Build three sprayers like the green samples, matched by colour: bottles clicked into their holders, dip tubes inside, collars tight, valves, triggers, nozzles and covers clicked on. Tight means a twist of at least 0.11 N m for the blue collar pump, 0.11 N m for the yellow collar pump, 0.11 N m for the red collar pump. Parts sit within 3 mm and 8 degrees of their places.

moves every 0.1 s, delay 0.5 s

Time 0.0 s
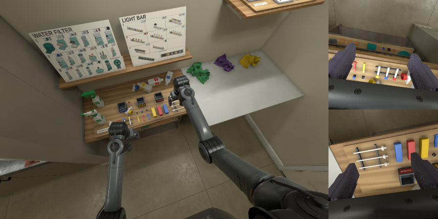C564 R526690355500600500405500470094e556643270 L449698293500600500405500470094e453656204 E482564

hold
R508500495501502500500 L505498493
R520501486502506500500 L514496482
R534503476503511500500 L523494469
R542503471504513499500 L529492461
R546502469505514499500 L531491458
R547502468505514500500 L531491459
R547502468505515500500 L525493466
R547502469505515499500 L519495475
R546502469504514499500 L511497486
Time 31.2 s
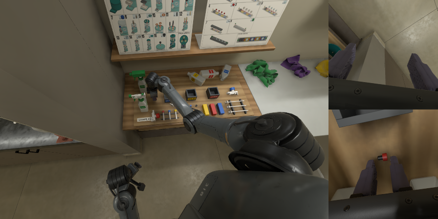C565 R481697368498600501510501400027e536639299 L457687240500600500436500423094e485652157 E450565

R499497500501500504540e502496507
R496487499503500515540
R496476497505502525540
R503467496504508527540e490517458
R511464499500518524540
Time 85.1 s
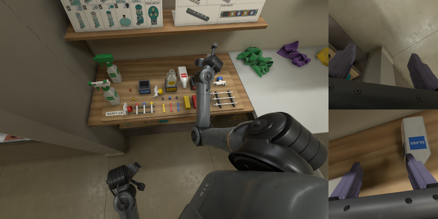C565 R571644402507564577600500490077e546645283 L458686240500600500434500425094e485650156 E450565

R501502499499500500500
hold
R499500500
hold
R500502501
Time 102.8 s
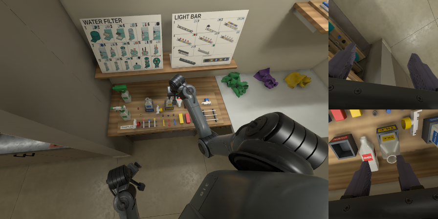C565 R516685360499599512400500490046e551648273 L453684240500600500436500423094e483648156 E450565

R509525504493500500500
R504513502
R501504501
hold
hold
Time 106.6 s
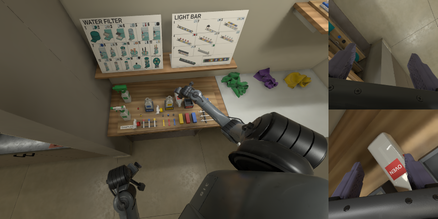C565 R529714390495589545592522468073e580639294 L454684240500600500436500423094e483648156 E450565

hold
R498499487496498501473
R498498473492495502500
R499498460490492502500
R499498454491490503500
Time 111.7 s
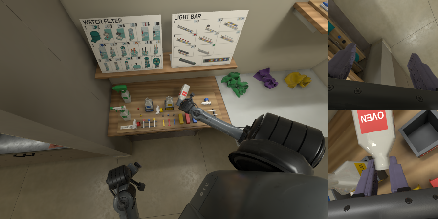C564 R533710368488574566583545465024e604643272 L458689243500600500435500424094e486653159 E450565

R516466505509516540500
R518470506506515541500
R519475507503514543500
R519480509499513544500
R519487510495512544500
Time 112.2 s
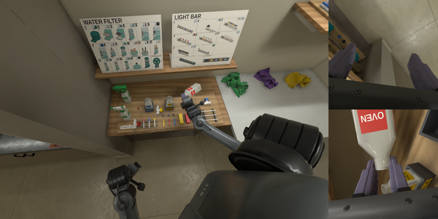C565 R533685369482543589522589461024e598639253 L453684240500600500436500423094e483648157 E450565

R518495510491513543500
R516503511488513542500
R513512511485514541500
R511519510483515538500
R508521508484514530500
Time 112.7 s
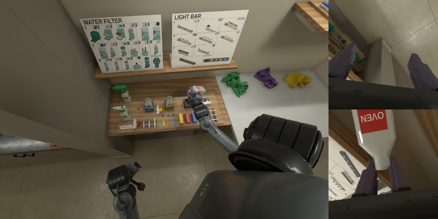C565 R543671373482524595441575470024e594639243 L453684240500600500436500423094e483648157 E450565

R505518506486511522500
R502510503492506512500
hold
hold
R500500500
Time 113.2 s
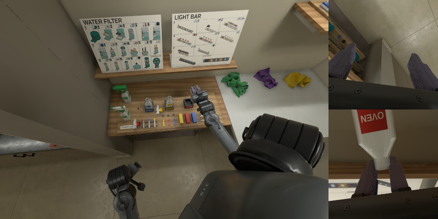C565 R551676378486537592402506483024e586642243 L453684240500600500436500423094e483648156 E450565

R500501500
R500504500499500500500
R500508501498500500500
R500510501497500500500
R500510501497500500500
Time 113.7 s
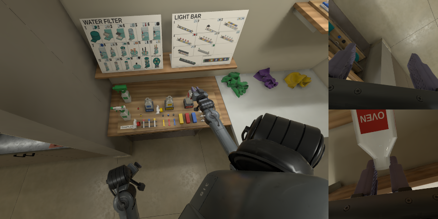C565 R551680379487544589401489490025e584643244 L453684240500600500436500423094e483648156 E450565

R502506503
R504501505
R503500504
R501501501
R499504499
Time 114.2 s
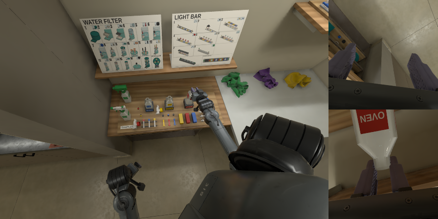C565 R551684380487546588401489491026e584644246 L454684240500600500436500423094e483648156 E450565

R499507499
hold
R500506498
hold
hold
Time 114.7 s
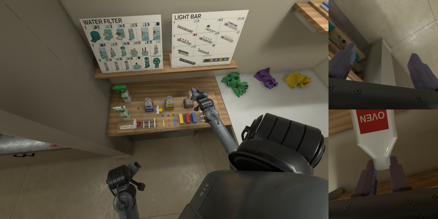C565 R552685381487547587401489491026e584644247 L453684240500600500436500423094e483648156 E450565

R499500494
R497494492
R497488494
R498484499
R500489500
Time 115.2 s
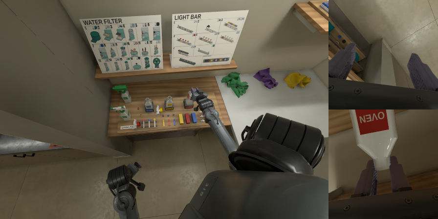C565 R552685382487546588401489491026e584644247 L454684240500600500436500423094e483648156 E450565

hold
hold
hold
R500505500501500500500
R500509501502500500500
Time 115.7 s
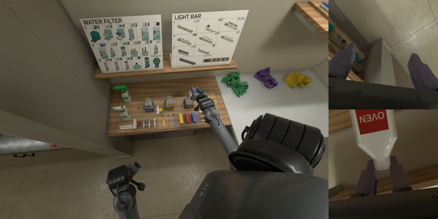C564 R557685381487547587401489492026e589648247 L458689243500600500435500424094e486653159 E450565

R500510501502500500500
R500508501502501500500
R502505503
R504502505
R504500505
R501501502
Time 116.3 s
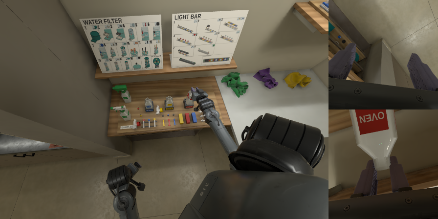C565 R551683379487545588401489490026e584644245 L453684240500600500436500423094e483648156 E450565

R500504499
R499507498
R499506499
hold
hold
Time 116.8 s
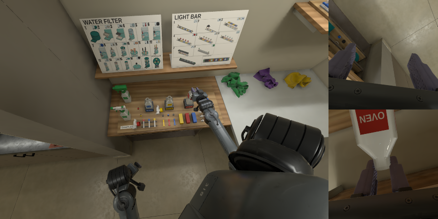C565 R553685381487544589401489491026e583644247 L454684240500600500436500423094e483648156 E450565

hold
hold
hold
R501500500
hold
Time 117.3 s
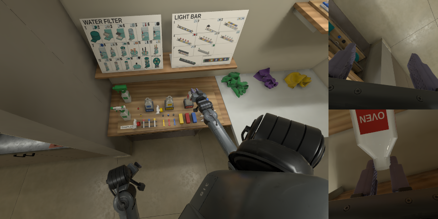C565 R552687381487544589401489491026e583644247 L454684240500600500436500423094e483648157 E450565

R501500500
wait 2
R497501496503500497500
R494503492506500495500
R493505489507500494500
R493506490506500495500
R495512493504500497500
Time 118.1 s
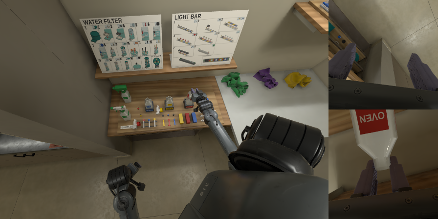C565 R552687381487544589401489491026e583644247 L453684240500600500436500423094e483648156 E450565

R497518497502500498500
R499519499501500499500
R499515500
R499508501
hold
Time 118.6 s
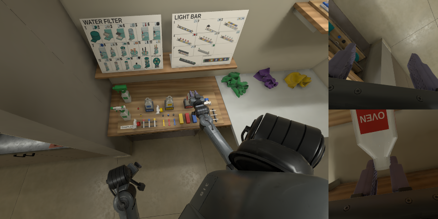C565 R549690376491536593400499490026e579644243 L453684240500600500436500423094e483648157 E450565

R500501500
hold
R500502499
R500507498499500500500
R500512496497500500500
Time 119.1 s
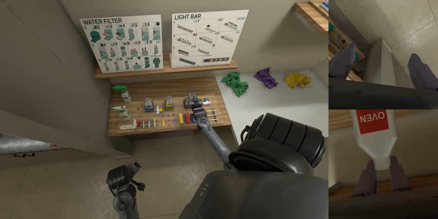C565 R549696376491535593400500490026e577645244 L454684240500600500436500423094e483648156 E450565

R500517495496500500500
R501521493495500500500
R501521493
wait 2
R501515495495500500500
R501509497497500500500
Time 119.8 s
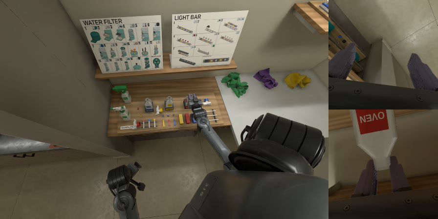C565 R549697376491534594400500490026e577645244 L454684240500600500436500423094e483648156 E450565

R500503499498500500500
R500498500499500500500
R500497501
R500497501500500500500
hold
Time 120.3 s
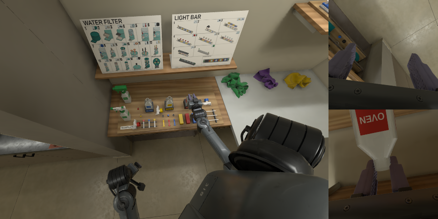C565 R549697376491534594400500490026e577645244 L454684240500600500436500423094e483648156 E450565

hold
R501497501500500500513
hold
hold
hold
hold
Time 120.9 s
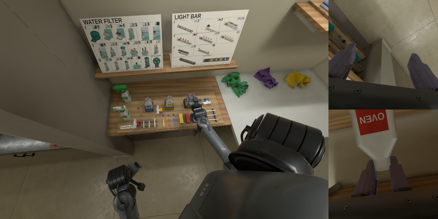C564 R554702378491534594400500491026e582650246 L458688243500600500435500424094e486653159 E450565

R500500499
hold
hold
hold
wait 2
R500501500
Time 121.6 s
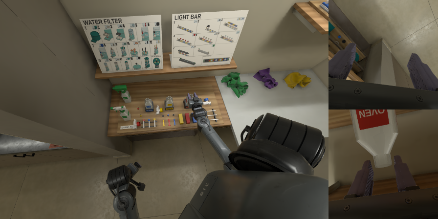C565 R549696376491534594400500490039e578645244 L454684240500600500436500423094e483648156 E450565

R500502500
hold
hold
hold
R501492489
R502484479
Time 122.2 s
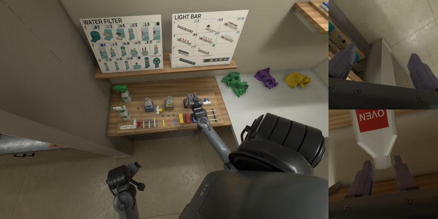C565 R549696376491534593400500490039e578645244 L454684240500600500436500423094e483648156 E450565

R503482473
R502483475499499499482
R502489478496496492500
R502497482491493484500
R502504484487489476500
R503509485483485471500
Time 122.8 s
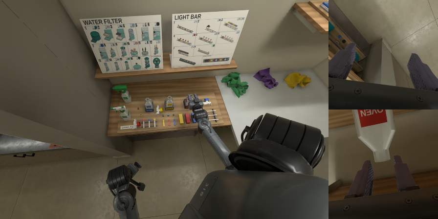C565 R549692370491535593400500490039e580642236 L454684240500600500436500423094e483648156 E450565

R503514486481483469500
R504517488481482470500
R504519490480481472500
R506521491479480472500
R509524491478480473500
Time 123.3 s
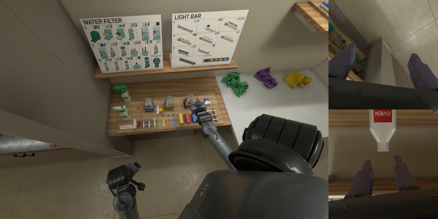C565 R551690359491551585406525475025e589638232 L453684240500600500436500423094e483648157 E450565

R511526491477480475500
R515527490476480477500
R518528490475481479500
R522529488473481481500
R523529487473482483500
